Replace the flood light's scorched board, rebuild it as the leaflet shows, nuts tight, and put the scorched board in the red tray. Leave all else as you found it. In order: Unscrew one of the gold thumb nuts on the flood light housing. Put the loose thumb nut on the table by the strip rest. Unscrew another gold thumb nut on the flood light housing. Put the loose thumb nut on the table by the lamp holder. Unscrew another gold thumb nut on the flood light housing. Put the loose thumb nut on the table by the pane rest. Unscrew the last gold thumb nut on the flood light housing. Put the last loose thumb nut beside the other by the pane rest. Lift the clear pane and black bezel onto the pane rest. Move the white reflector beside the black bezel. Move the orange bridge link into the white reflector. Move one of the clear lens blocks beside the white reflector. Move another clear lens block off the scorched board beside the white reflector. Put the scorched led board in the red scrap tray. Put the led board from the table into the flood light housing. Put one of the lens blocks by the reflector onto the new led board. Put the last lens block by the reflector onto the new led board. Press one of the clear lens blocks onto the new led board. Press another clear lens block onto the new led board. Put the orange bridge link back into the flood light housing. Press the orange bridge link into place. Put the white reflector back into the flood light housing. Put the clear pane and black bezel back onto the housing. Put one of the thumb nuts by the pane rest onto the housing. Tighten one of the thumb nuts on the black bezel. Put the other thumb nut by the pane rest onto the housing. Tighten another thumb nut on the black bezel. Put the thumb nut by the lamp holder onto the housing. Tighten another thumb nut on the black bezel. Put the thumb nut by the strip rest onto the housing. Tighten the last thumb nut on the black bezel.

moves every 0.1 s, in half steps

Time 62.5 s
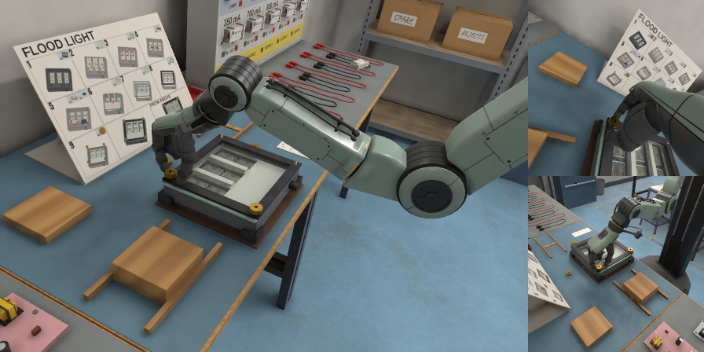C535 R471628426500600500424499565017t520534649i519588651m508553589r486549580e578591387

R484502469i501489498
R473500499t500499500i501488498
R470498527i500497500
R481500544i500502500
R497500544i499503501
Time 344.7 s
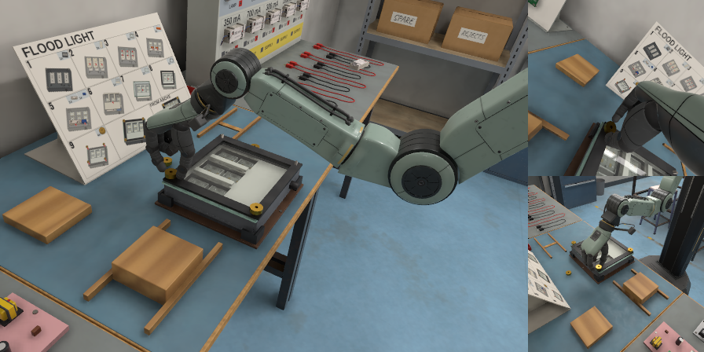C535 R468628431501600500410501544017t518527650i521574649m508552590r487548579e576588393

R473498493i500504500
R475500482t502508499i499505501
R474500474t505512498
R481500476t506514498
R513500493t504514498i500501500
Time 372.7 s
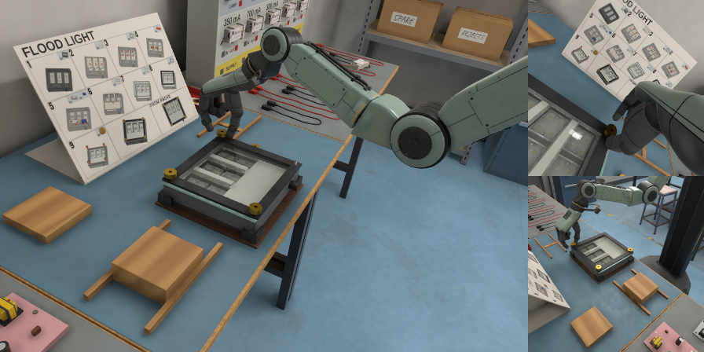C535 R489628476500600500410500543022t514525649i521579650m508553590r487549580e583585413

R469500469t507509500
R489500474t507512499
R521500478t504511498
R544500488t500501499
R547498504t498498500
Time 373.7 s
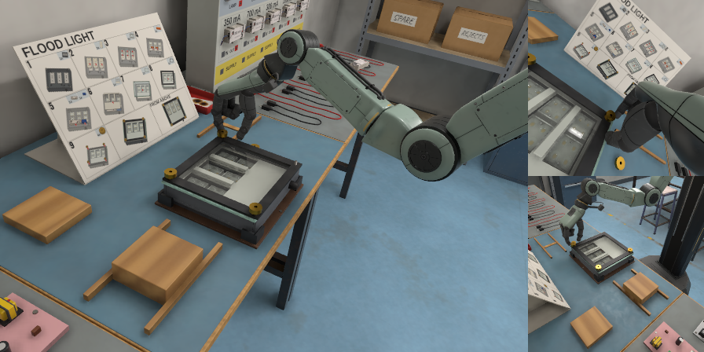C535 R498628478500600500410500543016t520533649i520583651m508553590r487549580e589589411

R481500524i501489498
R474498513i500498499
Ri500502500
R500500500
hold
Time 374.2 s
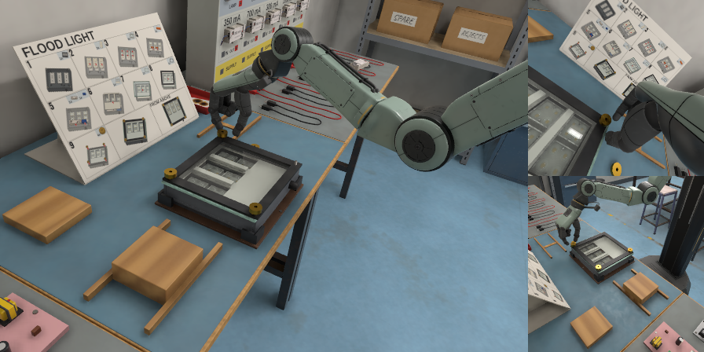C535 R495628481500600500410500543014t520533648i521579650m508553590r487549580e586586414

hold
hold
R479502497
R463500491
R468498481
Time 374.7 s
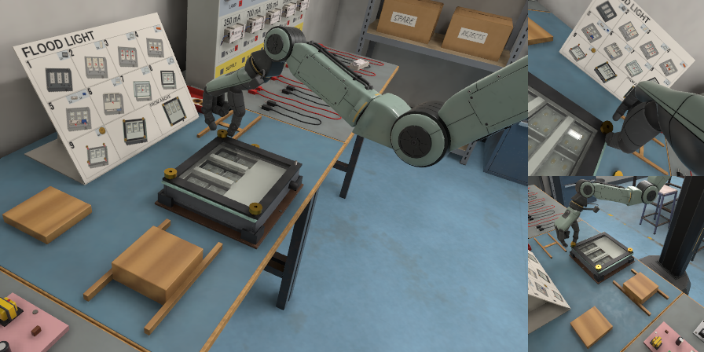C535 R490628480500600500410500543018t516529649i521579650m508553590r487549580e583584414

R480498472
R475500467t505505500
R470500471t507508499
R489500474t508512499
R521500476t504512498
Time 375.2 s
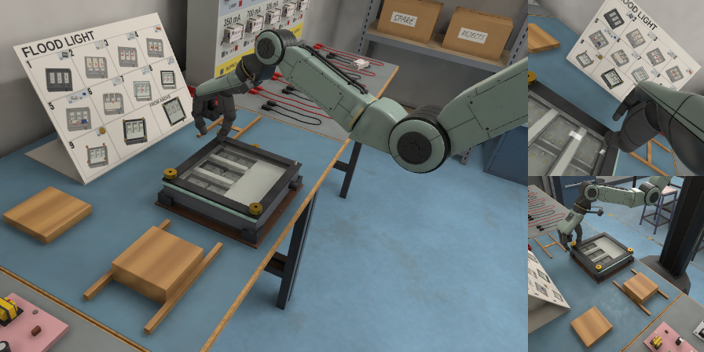C535 R487628472500600500410500543013t522534648i521579650m508553590r487549580e582585411

R543500489t500503500
R547498504t498498500
R534500520
R518502530
R526504537i499496499
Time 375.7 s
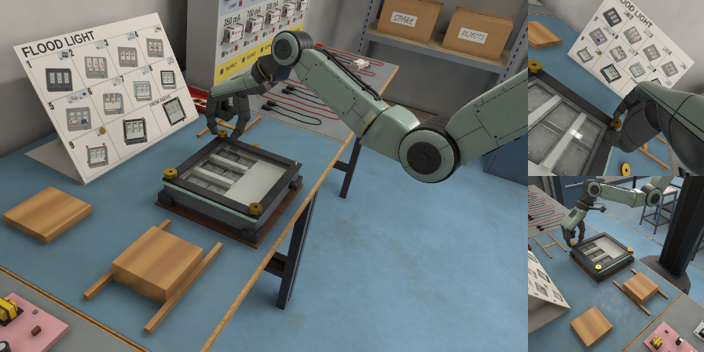C535 R494628475499600501410499543017t520533648i521587651m508553590r487549580e588589410

R536502534i499492499
R513500527i500489498
R479498522i500490498
R455500510i500499500
R451502494i499502501
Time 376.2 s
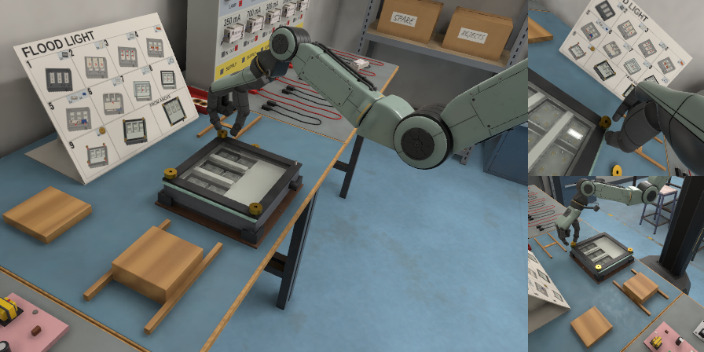C535 R492629480500600500410500543013t520533648i521578650m508553590r487549580e585585414

R466500480
R480498470t501502500i500501500
R475500467t505505500
R470500471t507508500
R489500472t507512499
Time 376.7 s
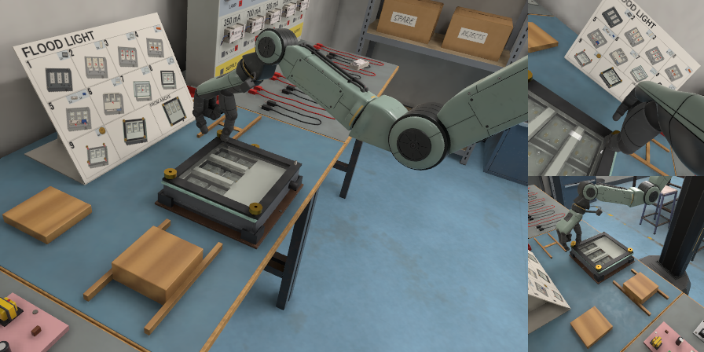C535 R486628474500600500410500543022t519525650i521579650m508553590r487549580e581584412

R521500476t504513498
R544500488t500503499
R547498504t498498500
R534500520
R518502530
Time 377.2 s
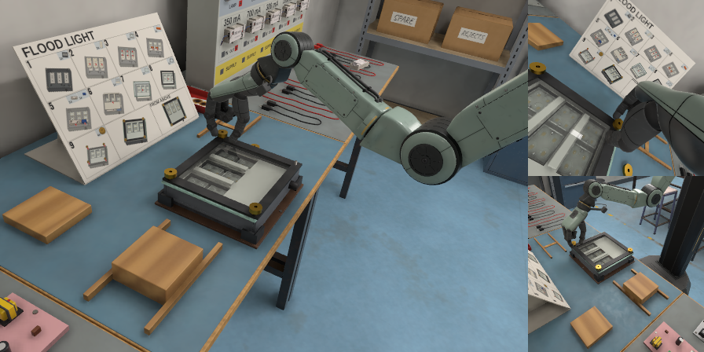C535 R494628473499600500410499543016t520534648i521585651m508553590r487549580e588589409

R526504537t499499500
R535502532i499492499
R513500527i500489498
R479498522i501490498
R463500501i500499500
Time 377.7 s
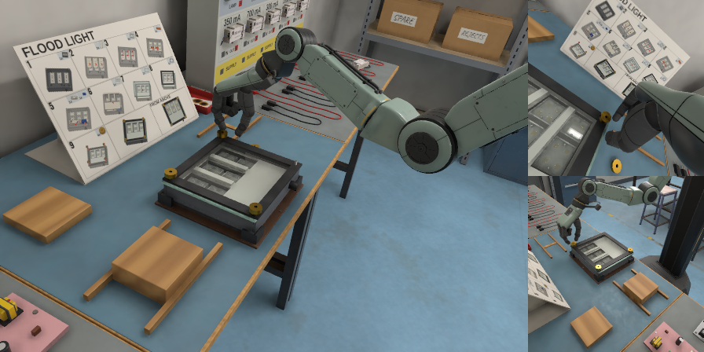C535 R495628481500600500410500543013t519533648i521577649m508553590r487549580e587587414

R466502480i500502500
R473500482
R476498496i500502500
R473500493
R472500480t503505500
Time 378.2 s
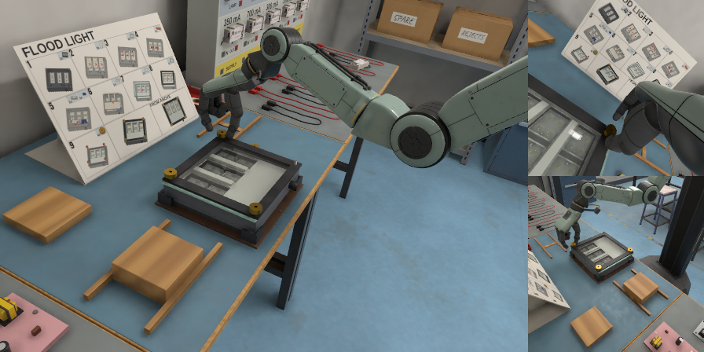C535 R489628477500600500410500543024t514523649i521580650m508553590r487549580e582584413

R474500474t506509499
R483500475t507514499
R514500490t505515498
R545500505t501507499
R549500506t499499500
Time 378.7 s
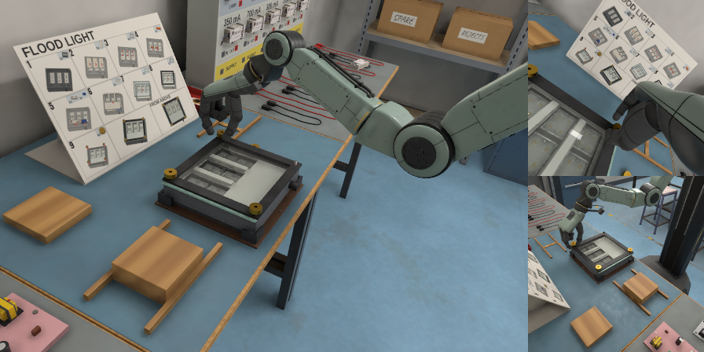C535 R492628474500600501410499543010t522537648i521580650m508553590r487549580e585587410

R535500501t498496500
R527502507
R526502520t499498500i500493499
R526502526i500489499
R524502527i500486498
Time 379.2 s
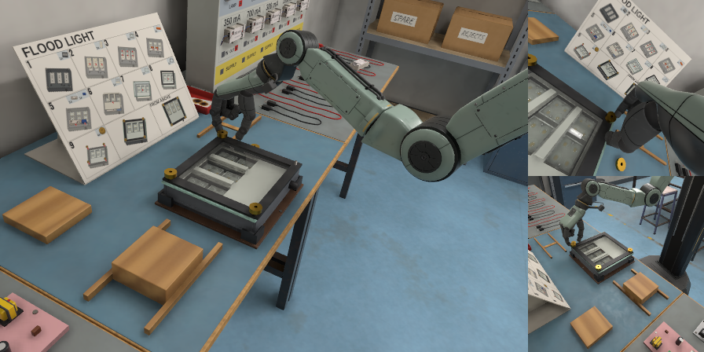C535 R498628478499600500410499543017t520533648i520585651m508553590r487549580e589589411

R516500514i501485498
R502500501i500493499
Ri500502500
R498500501i499505501
Ri499505501
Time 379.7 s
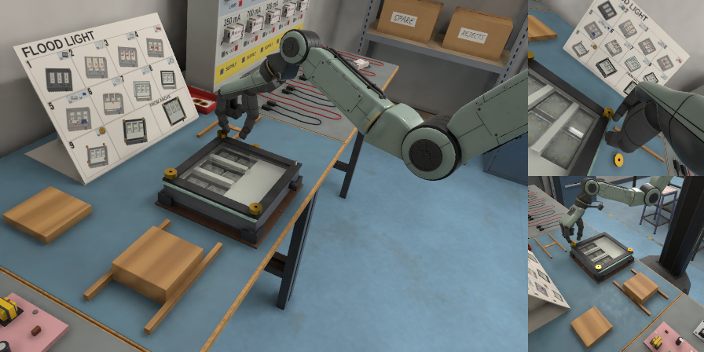C535 R499628479500600500410500543013t520533648i521577650m508553590r487549580e589589412

Ri499504501
R500498500i500501500
R500498500
hold
hold
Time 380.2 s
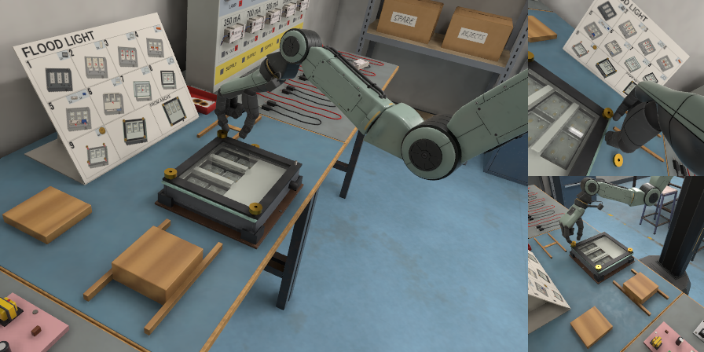C535 R499628479500600500410500543014t520533648i521579650m508553590r487549580e589589412

R474500494
R448500491
R449498495
R465500499
R475498490t500502500
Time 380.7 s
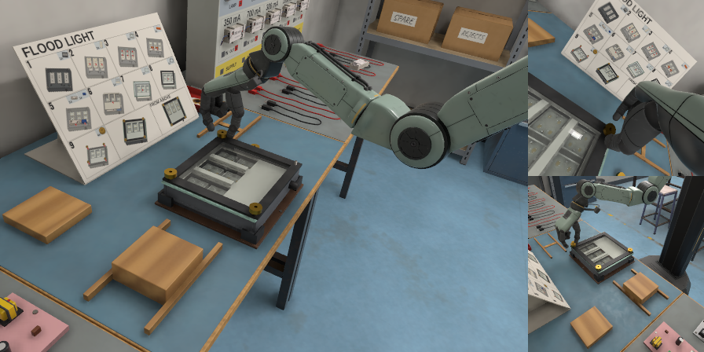C535 R489628478501600500410500543021t517526649i520580650m508553590r487549580e583585414

R474498480t502507500
R475502476t505510499
R481502474t508513499
R510502485t511517498
R542500503t505513498
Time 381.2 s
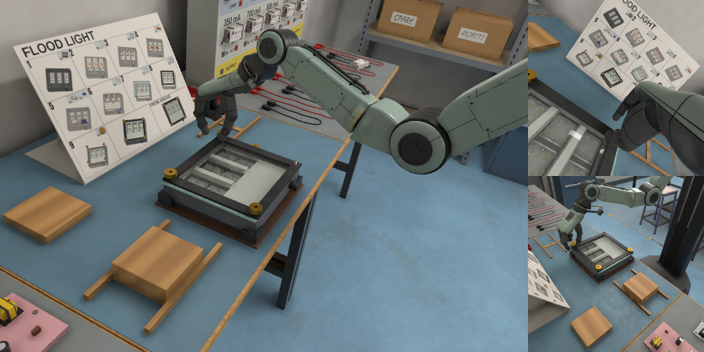C535 R487628473500600500410500543013t521534648i520580650m508553590r487549580e583586411

R549500506t500502500
R537498501t497496501
R529502509t497495501
R526502520t498496500i500492499
R526502528i500488498
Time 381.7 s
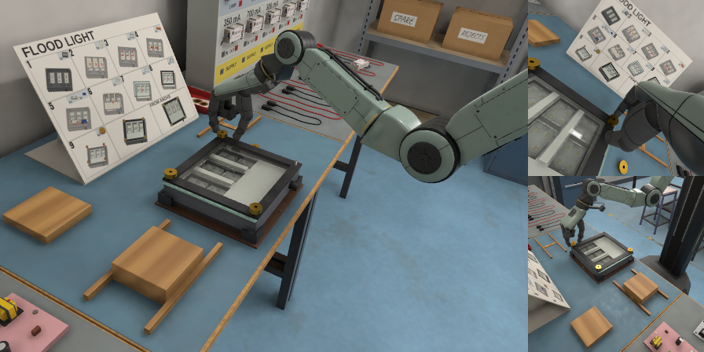C535 R496628476499600501410499543019t520533649i520589651m508553590r487549580e588589410

R522502527i500485498
R487500507i501486497
R452498492i501496499
R448500491i500502500
R459500494i499504501
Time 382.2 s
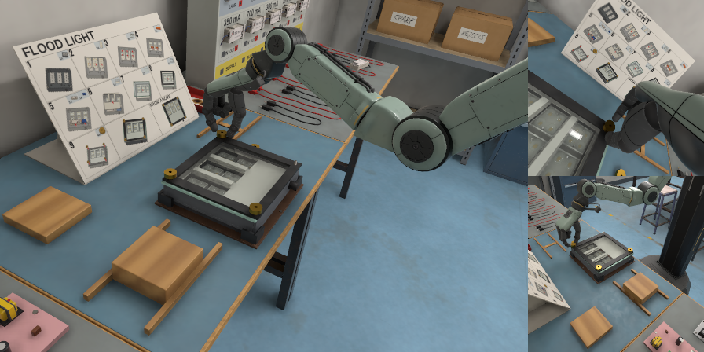C535 R491628478500600500410500543013t519532648i521576649m508553590r487549580e584586413

R473500493i499504501
R475498482t502506500
R475500476t505510499
R481502476t507513499
R511500487t507517498
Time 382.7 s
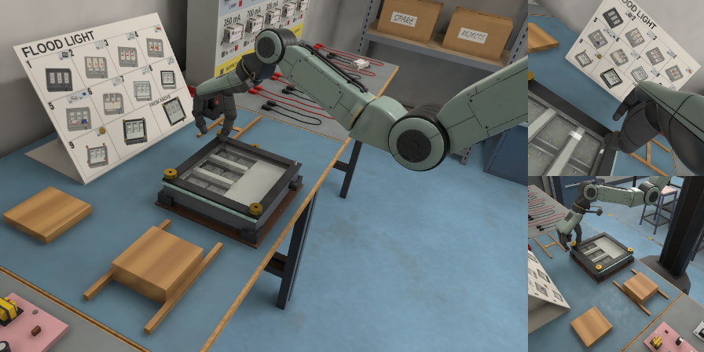C535 R486628473500600500410500543015t521532649i520579650m508553590r487549580e582585412

R545500505t503512498
R549500506t500504499
R537500501t499500500
R527502509t498496501
R526502520t498495501i501493499
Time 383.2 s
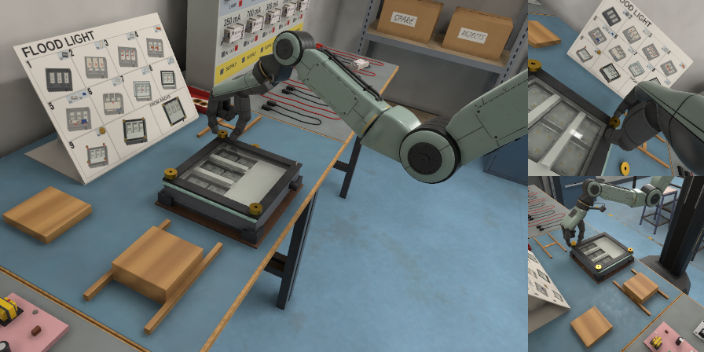C535 R495628474499600501410499543014t521537648i520588651m508553590r487549580e588589410

R528502528i500489498
R521500525t499497500i501486498
R486500508i501486498
R450500492i500495499
R448500493i500502500
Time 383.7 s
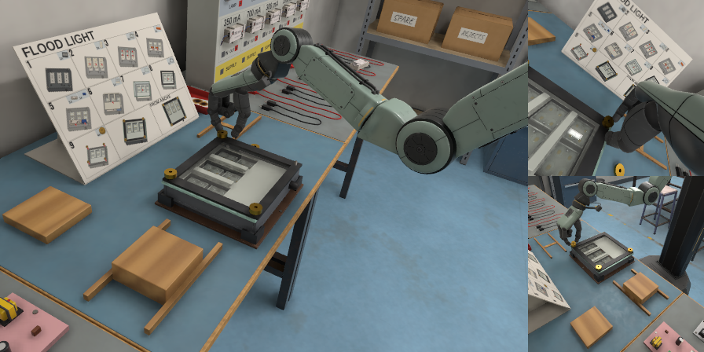C535 R492628478500600500410500543012t520532648i521575649m508553590r487549580e586587413

R462500496
R473498493t500502500i499504501
R475498482t502507500
R477500475t504510499
R480502472t507514498
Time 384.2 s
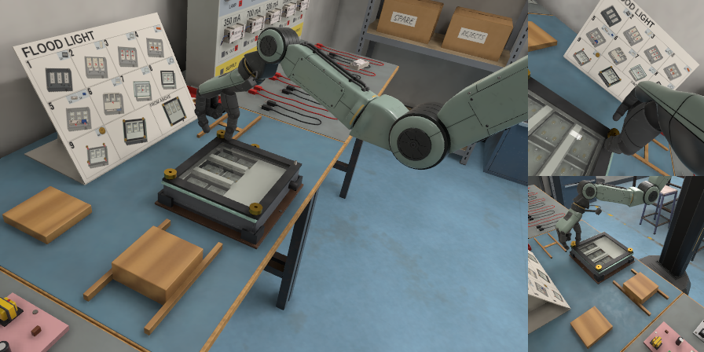C535 R487628474500600500410500543023t517524650i520579650m508553590r487549580e582584412

R502500475t507517498
R527500485t503512498
R535500505t499500500
R525500523t498495501
R512502524
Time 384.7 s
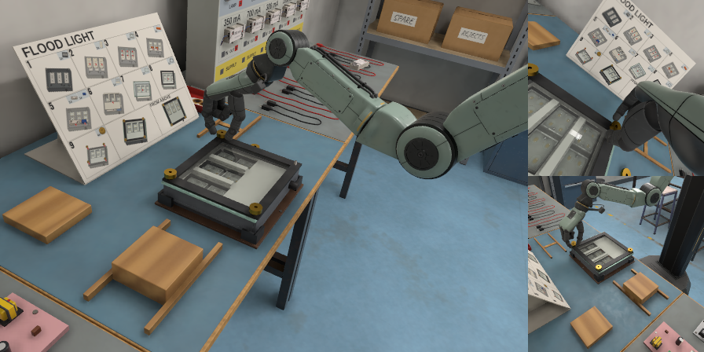C535 R492628474499600500410499543012t520535648i520580650m508553590r487549580e585588410

R504504515
R500502508
Rt500499500
hold
hold
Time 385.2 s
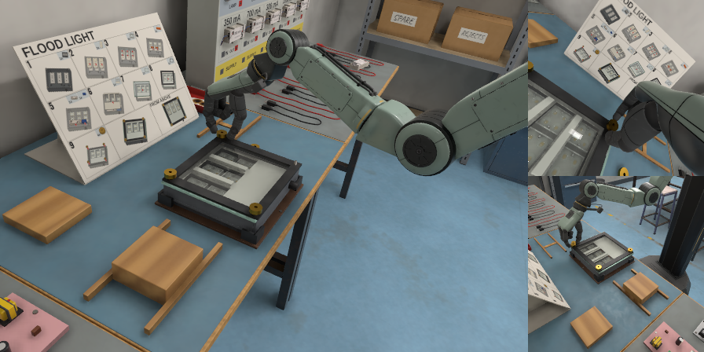C535 R492628476500600500410500543014t520533649i520579650m508553590r487549580e585587412

Rt499502500i500498500
Rt500505500i501495500
Rt500505500i501495500
Rt500505500i500499500
Rt500504499i500494499m500500499r500500499
Rt501508497i501490497m500500496r500500496
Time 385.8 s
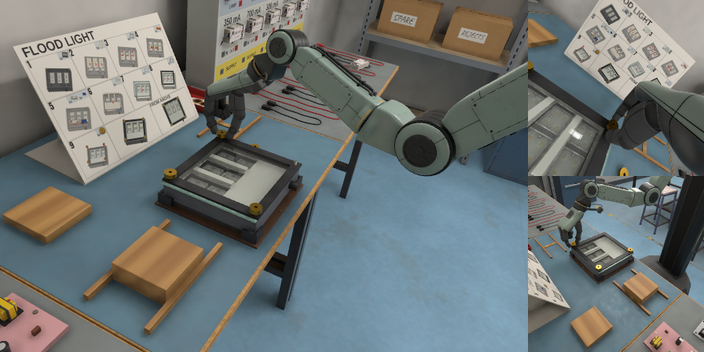C535 R492628476500600500410500543009t519536649i520577651m508553589r487549579e585587411

Rt501512496i502485495
Ri502486496m500500496r500500496
Ri502487496m500500496r500500497
Rm500500496r500500497
Rm500500496r500500497
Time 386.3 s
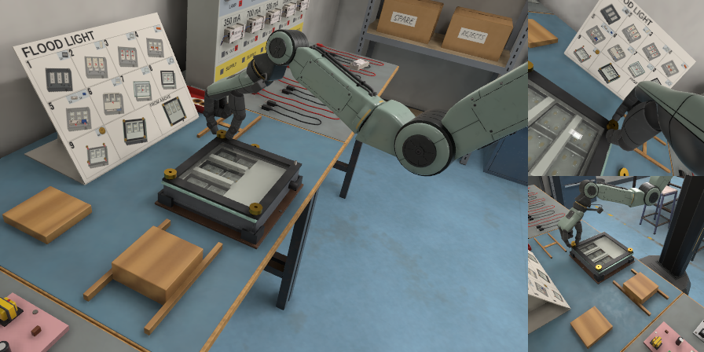C535 R492628476500600500410500543009t519537648i521576650m508553582r487549573e585587412

Rm500500496r500501497
hold
Rt502512497m500500497r500501497
Rm500501497r500501497
hold
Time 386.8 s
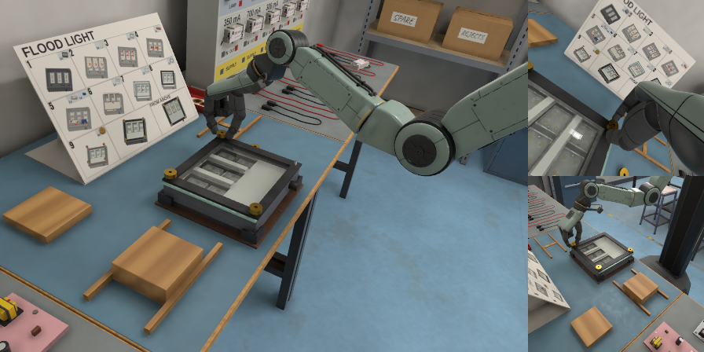C535 R492628476500600500410500543009t519537648i521576650m508554577r487551568e585587412

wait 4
Rt501507498i501494498m500500501r500500501
Rt500496500i500504500m500500503r500499502
Rt498495500i502504500r500499503
Rt492497500i507502500m500500503r500499503
Rt487503500i513497500m500500503r500500503
Rt485508500i514493500
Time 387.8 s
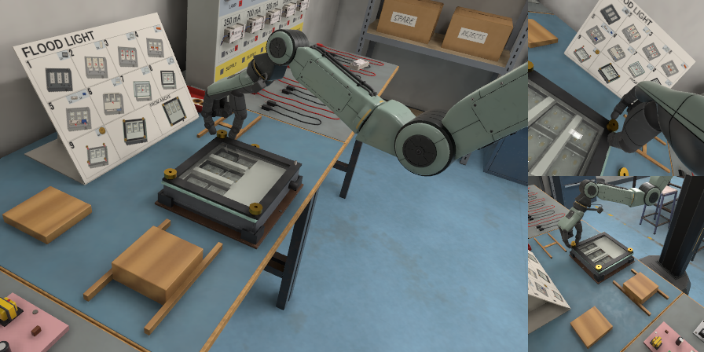C535 R492628476500600500410500543014t511534648i529579650m508554581r487550572e585587411

Rt490509500i509492500m500500502r500500502
Rt499510500i501491499
Rt507512499i495488497m500500501
Rt511513498i493487496m500500501r500500501
Rt512507499i495490497
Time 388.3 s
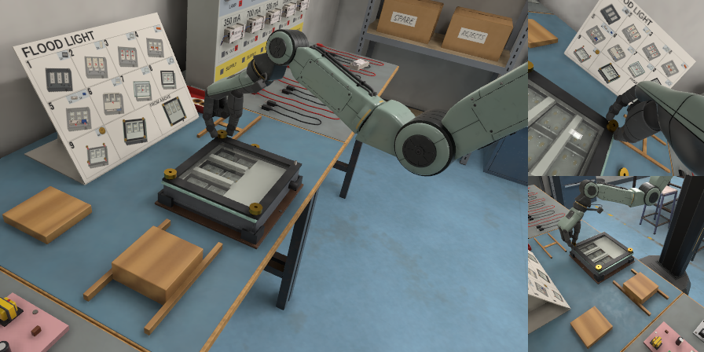C535 R492628476500600500410500543000t504545648i535570650m508554583r487550574e585587411

Ri495491497m500500501
Rt512507499i494491497
Rt512508498i493491496
Rt513508498i493491496r500500501
Rt514509497i494490496
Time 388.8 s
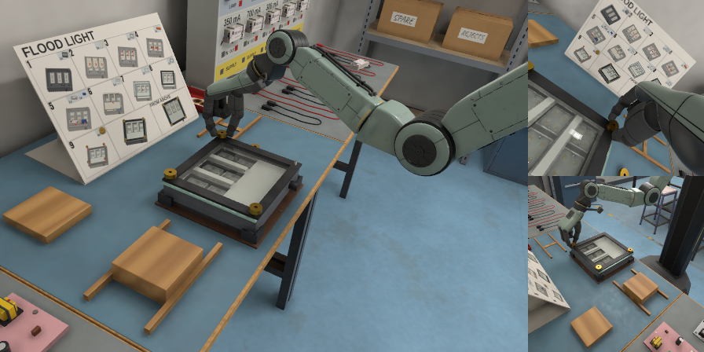C535 R492628476500600500410500543003t507541648i529573650m508554584r487550575e585587411

Rt515510497i495489496m500500501
Rt515511497i496488496
Ri497488496
Rt508511496i498489496
Rt506504498i499497498
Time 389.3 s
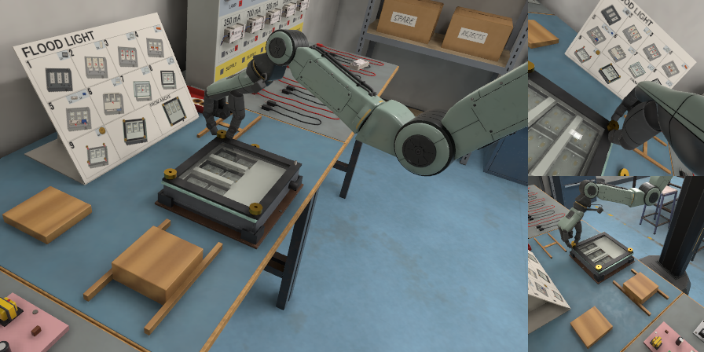C535 R492628475500600500410500543008t514537648i522575650m508554585r487550575e585587411

Rt505496500i499504500
Rt505495501i499505500
R502498499
Rt501498500
hold
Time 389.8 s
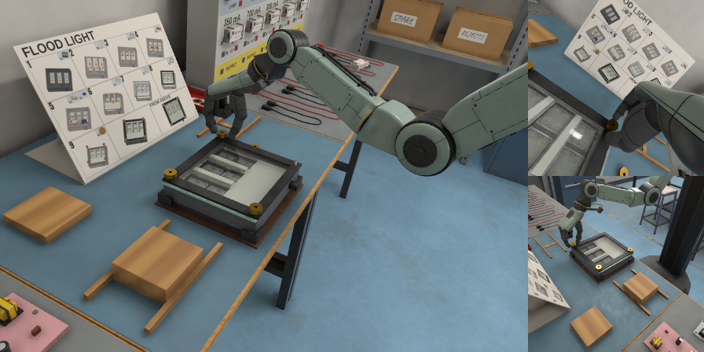C535 R492628476500600500410500543016t519532649i521580650m508554585r487550575e585587411

hold
Rm500499501
Ri499500500m500500502r500499504
Rm500500503
R501494502t500497500i499502500
R506474507t500495500i499504500
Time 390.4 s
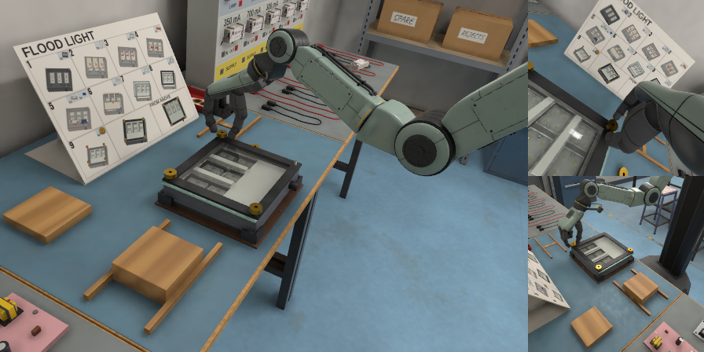C535 R492628476500600500410500543017t519532648i520581650m508554587r487549579e585587412

R518458514m500499502
R541466531t501498500
R560482548
R569498556
R568512554
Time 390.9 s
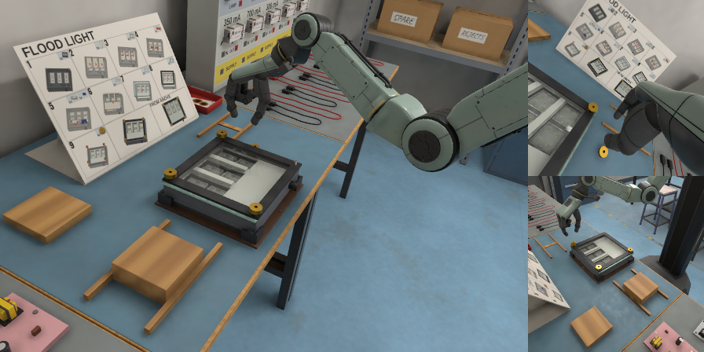C535 R506622487499600500410499543022t520528648i520585650m508553589r487549579e590587416

R554536542
R539556529
R520558513
R505544505
R500522500500500500500
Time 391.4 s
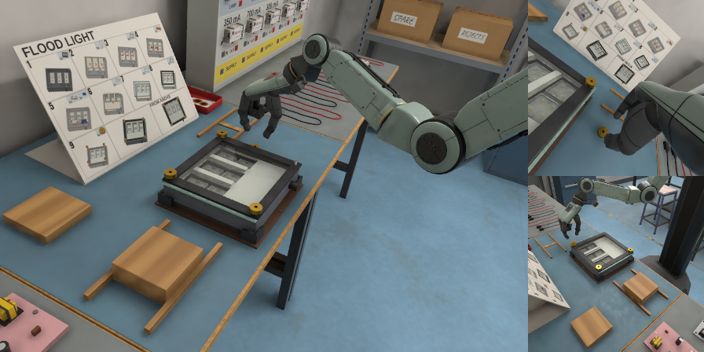C535 R513634492500600500410500543022t520528648i520585650m508553589r487549579e595589417

hold
hold
R499520498
R501538496
R501542496
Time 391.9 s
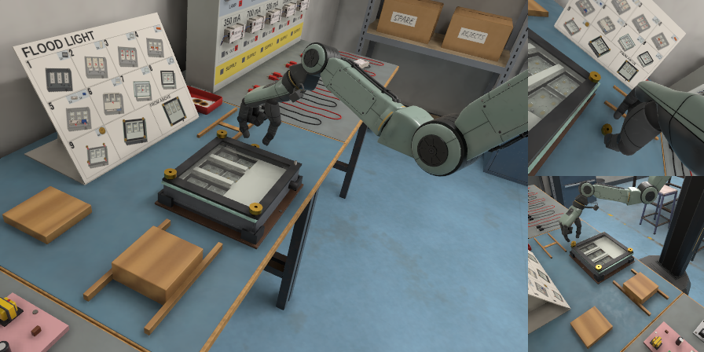C535 R513639492500600500410500543022t520528648i520585650m508553589r487549579e596589416

R501534498
R501528498
R500520500
R500510500
hold
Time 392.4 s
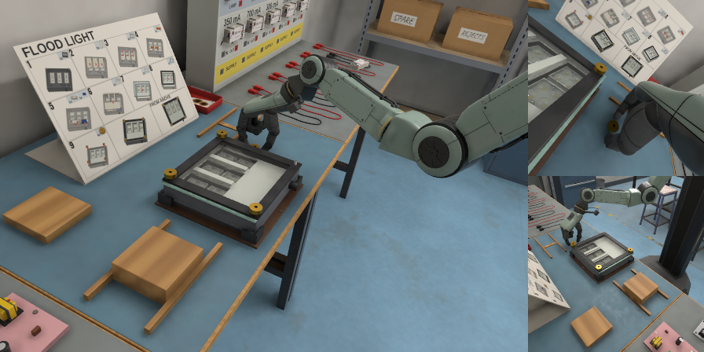C535 R513645492500600500410500543022t520528648i520585650m508553589r487549579e596590416

hold
R500500500
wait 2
Rt500503500i501496500
Rt500504500i501495500
Rt500504500i501495500
Rt500503500i500495500
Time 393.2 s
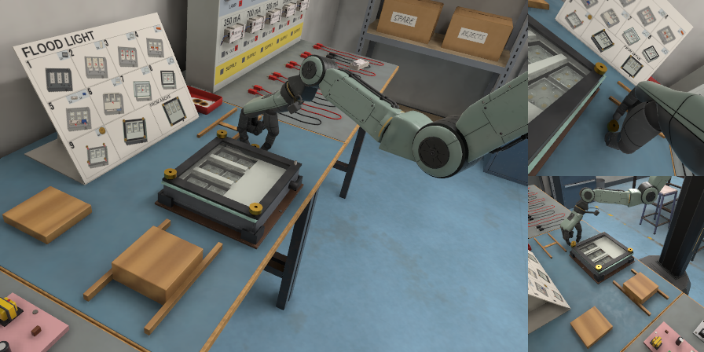C535 R513645492500600500410500543016t520531648i521580650m508553589r487549579e596590416

Rt500503500i500495500
Rt499503500i500495500
Rt500503500i501494500
Rt500501500i500497499
Rt501507498i501492497m500500498r500500498
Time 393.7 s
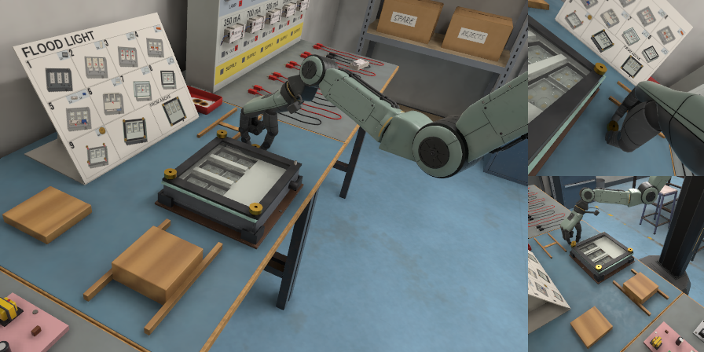C535 R513645492500600500410500543012t519533649i521576651m508553589r487549579e596590416

Rt501513497i502487496m500499496r500500496
Rt501515496i502486496
Rt501515496i502486496m500500496r500500497
Rt501510498i501491498m500500496r500500497
Rt502506499i501494499m500500496r500500497
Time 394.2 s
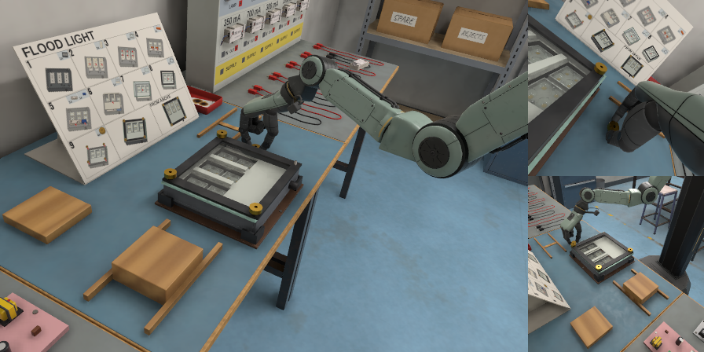C535 R513645492500600500410500543009t519535648i521574650m508552584r487549575e596590416

Rm500500496r500501497
R500490500i501494498m500500496r500501497
R500474500m500500497r500501497
R500448500m500501497
R500422500t500507498r500501498
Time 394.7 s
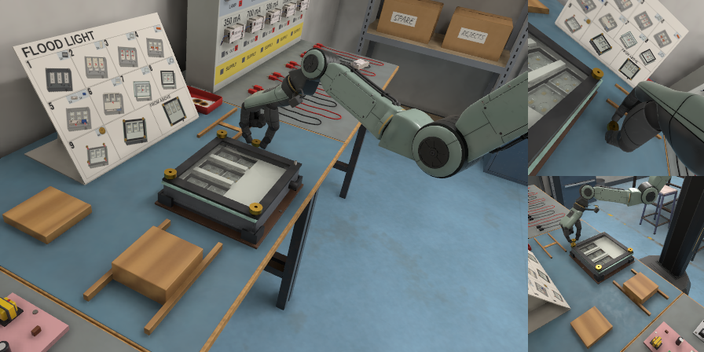C535 R513639492500600500410500543010t520534649i521574650m508553578r487550569e596590416

R504410491i501493498
R514414476t500509498i501492498r500501499
R527438454t501510498i501490497
R542470431t502512497i502488496m500501499
R549492419t502513497i502487496
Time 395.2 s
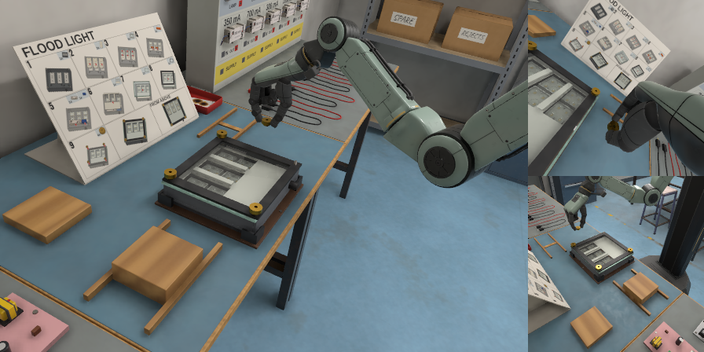C535 R519621482499600501410499543010t520535648i521574650m508554576r487551568e600594410

R552500414t502515496i502486496
R552502414r500501499
R552502414
R546504422
R538508438
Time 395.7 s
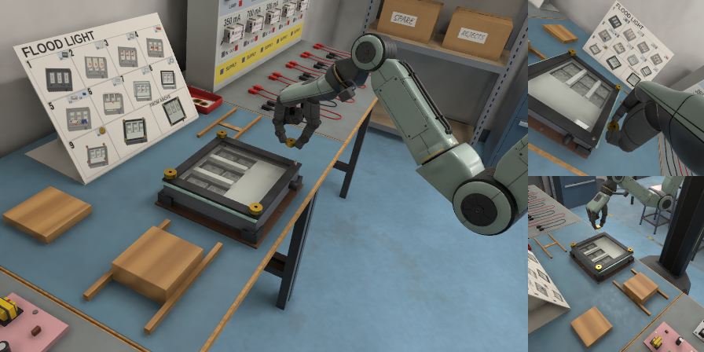C535 R533621459499600501410499544010t520535648i521574650m509554576r487552567e613602392

R525508460
hold
Rt501512497i502488496
Rt501507499i501493498
R500500500t501505499i501494499
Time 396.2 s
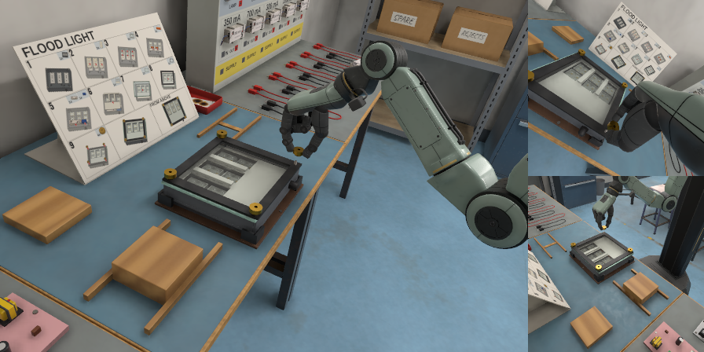C535 R536622454500600500410500543011t520535648i521574650m509554576r487552567e616604388

Rr500499501
Rm500499501
R500502500
hold
hold
